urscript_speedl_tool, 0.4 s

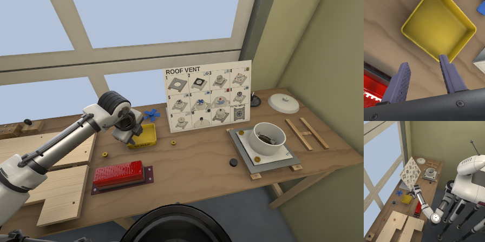R -182 495 381, -1 96 28, 42 -25 87, 44. Base. Camera 606, 0 73 68, 100 0 0

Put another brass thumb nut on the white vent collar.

speedl(in_tool([0.214, -0.165, 0.038, 0.43, -0.22, 0.00]), a=5)
rq_move(152)
set_base([0.000, 0.000, 0.000])
